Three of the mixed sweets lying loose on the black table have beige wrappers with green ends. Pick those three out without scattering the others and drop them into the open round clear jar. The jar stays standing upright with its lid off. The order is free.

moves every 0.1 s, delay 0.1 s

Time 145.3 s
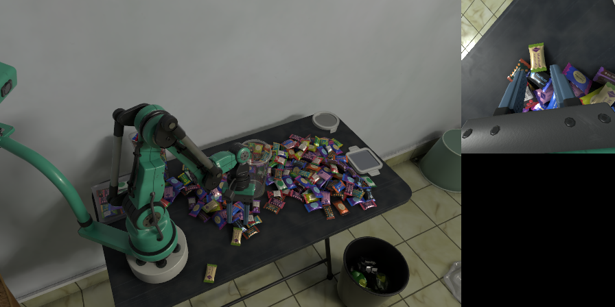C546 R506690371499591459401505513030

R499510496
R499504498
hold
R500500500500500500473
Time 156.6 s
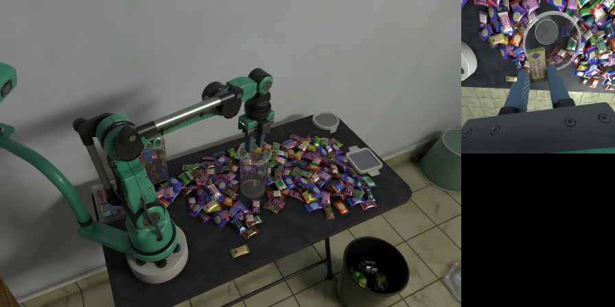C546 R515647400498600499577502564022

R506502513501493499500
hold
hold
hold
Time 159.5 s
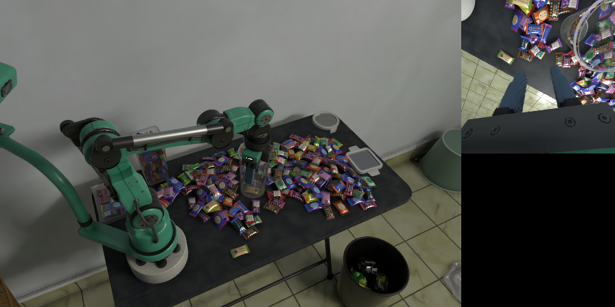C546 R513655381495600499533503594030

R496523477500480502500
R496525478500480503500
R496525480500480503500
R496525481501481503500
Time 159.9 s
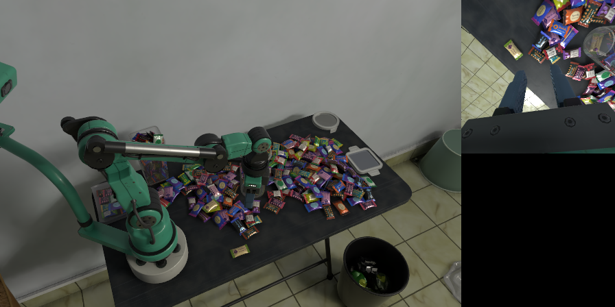C546 R511666371491600497502503600030

R496526481501481503500
R497526481501481503500
R497526481501482503500
R497523483501486502500
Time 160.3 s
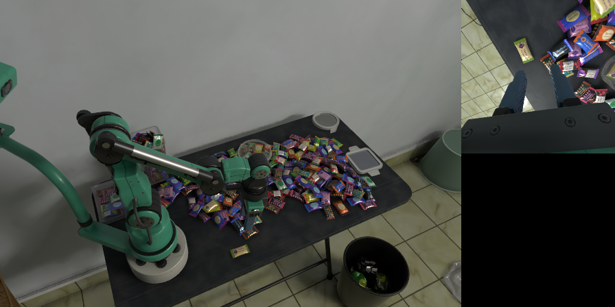C546 R510677363488599496475501597030

R497520486501490501500
R498512492500494501500
hold
hold
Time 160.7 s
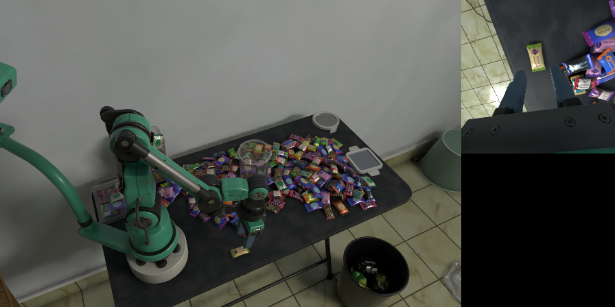C546 R509684358487599495463500593030

hold
R499508499
R498517498
R498523498
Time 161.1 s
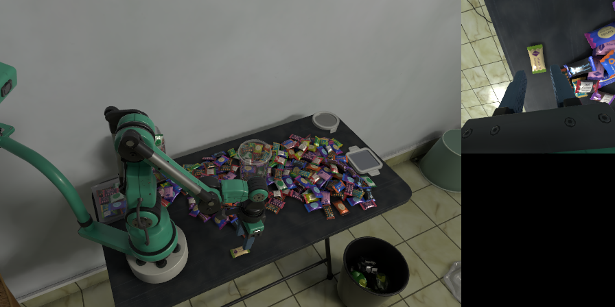C546 R509686358487599495463500593030

R497524498500500500497
R497521498
R498515499
R499508500
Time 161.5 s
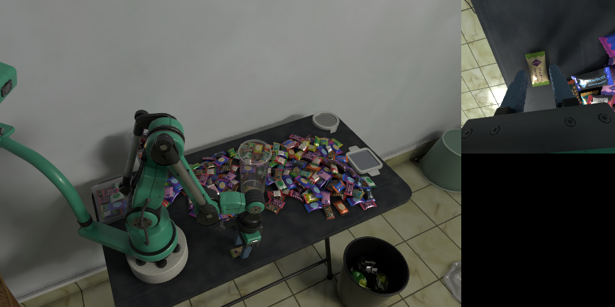C546 R507696357487599495463500593027

hold
hold
R500500500500500500496
hold
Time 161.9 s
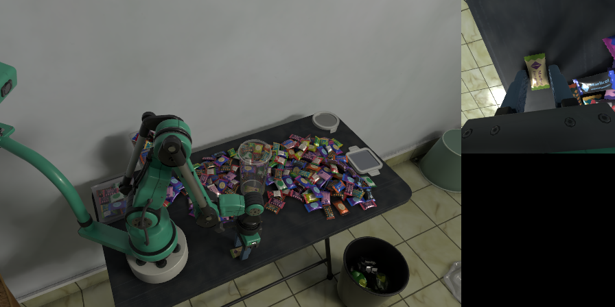C546 R507696357487599495463500593023

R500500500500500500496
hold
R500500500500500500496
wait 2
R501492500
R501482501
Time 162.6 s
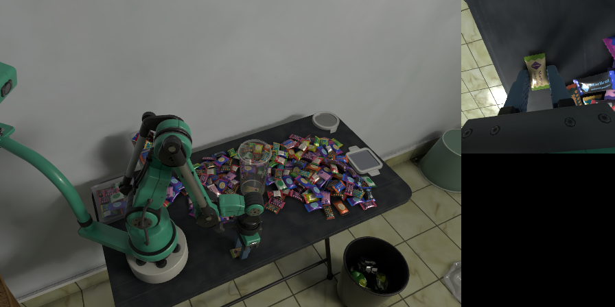C546 R508695357487599495463500593023

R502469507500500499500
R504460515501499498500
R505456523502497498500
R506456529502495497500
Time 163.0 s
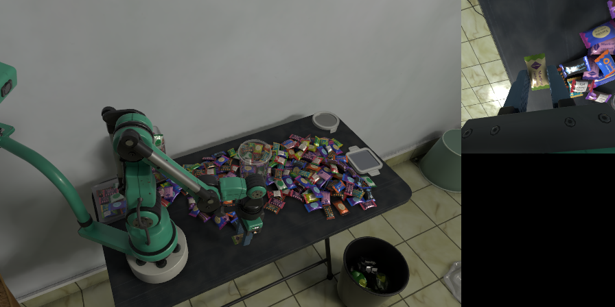C546 R509683361488599495462500592023

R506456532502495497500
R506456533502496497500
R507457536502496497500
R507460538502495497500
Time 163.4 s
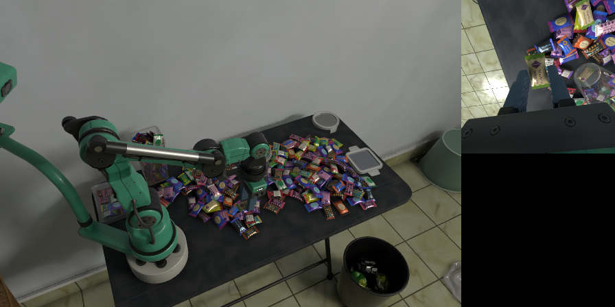C546 R511662376493600497455500589019

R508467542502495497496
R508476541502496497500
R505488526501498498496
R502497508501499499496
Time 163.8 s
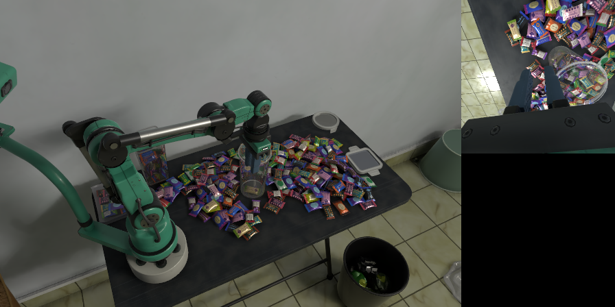C546 R514652390497600499451500587015

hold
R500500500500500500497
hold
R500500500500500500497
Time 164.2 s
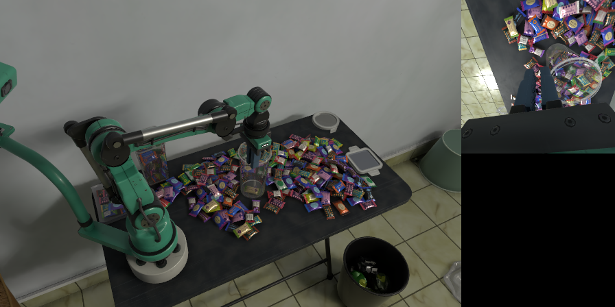C546 R514652390497600499450500587007

hold
R499501497500500500531
R497503489501500500500
R495506480501499500500
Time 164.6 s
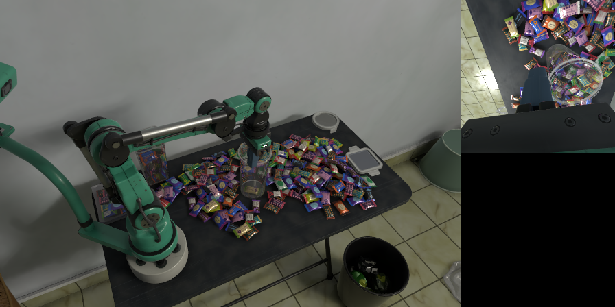C546 R513653389497600499450499587000

R494513475502498501500
R494520473503498501500
R494528473504498501500
R493536474504497501500
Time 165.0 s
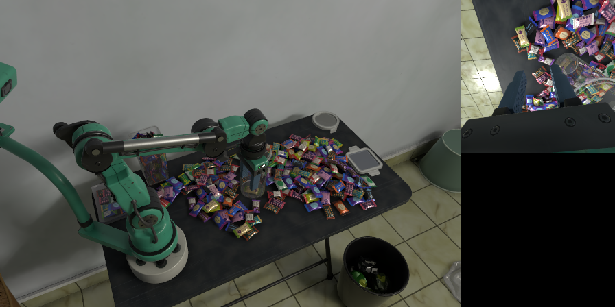C546 R511660378496600504448495585031

R494541477503497501500
R495541480503497501500
R496532486503498501500
R497522492
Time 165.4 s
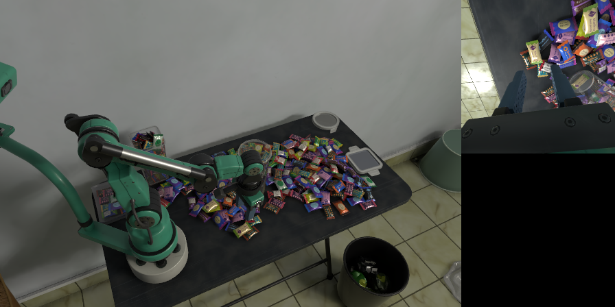C546 R509676370494599508445490583031

R499511496
hold
R500500500
hold
R499503500
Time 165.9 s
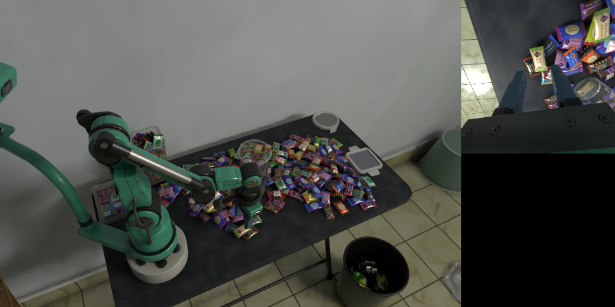C546 R509679369494599509445490583031

R497512500500499500500
R495522500500498500500
R494529500500497500500
R494530500500498500495
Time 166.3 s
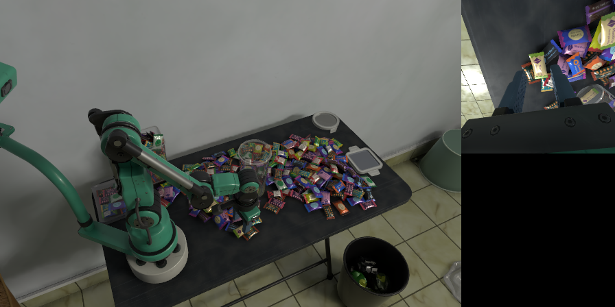C546 R507687369494599509443490581031

R496525501
R498516501
hold
R500502500
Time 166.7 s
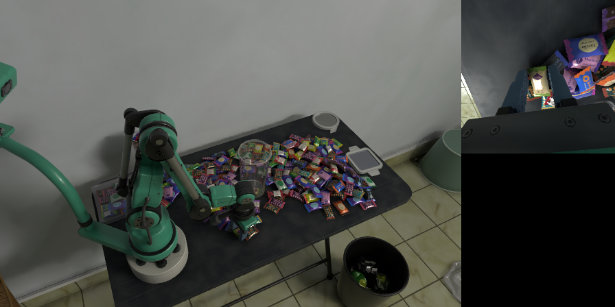C546 R506694369494599509442490581026

R500500500500500500493
hold
R500500500500500500493
hold
